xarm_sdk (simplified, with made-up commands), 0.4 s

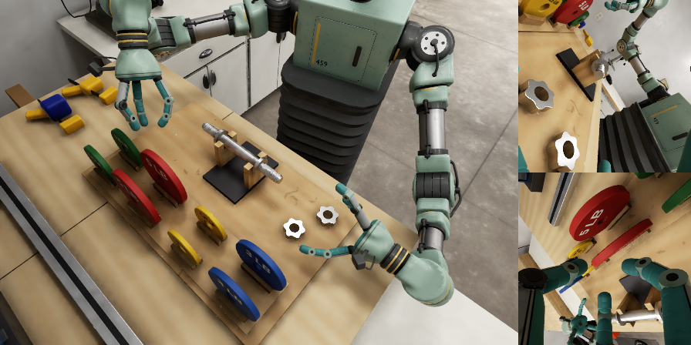R 580 -287 238, 47 32 -82, -88 9 -47, 46, tips 0 -31 147, 27 15 147, -27 15 147. L 532 142 119, -25 -97 0, 0 0 100, 142, tips 0 100 135, 87 -50 135, -87 -50 135. Base. Camera 913 159 738, -53 -26 -81, -46 89 1
right.set_servo_cartesian([579.7, -287.4, 237.8, -150.0, 18.8, -85.1])
right.set_gripper_position(275)
right.move_thumb(0.0, -31.0, 146.6)
right.move_index(26.8, 15.5, 146.9)
right.move_middle(-26.8, 15.5, 146.9)
left.set_servo_cartesian([532.2, 141.8, 118.8, 90.0, -0.1, -14.7])
left.set_gripper_position(850)
left.move_thumb(0.0, 99.8, 134.7)
left.move_index(86.5, -49.9, 134.8)
left.move_middle(-86.5, -49.9, 134.9)
base.move(0.0, 0.0, 0.0)

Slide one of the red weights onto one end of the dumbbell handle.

right.set_servo_cartesian([604.2, -288.5, 218.8, -168.2, 22.6, -104.2])
right.set_gripper_position(278)
right.move_thumb(0.0, -30.3, 146.1)
right.move_index(27.1, 15.7, 147.0)
right.move_middle(-27.1, 15.7, 147.0)
left.set_servo_cartesian([532.2, 142.4, 118.8, 90.1, -0.2, -14.7])
left.move_thumb(0.0, 99.9, 135.0)
left.move_index(86.5, -50.0, 134.7)
left.move_middle(-86.5, -50.0, 134.8)
base.move(0.1, 0.0, 0.0)
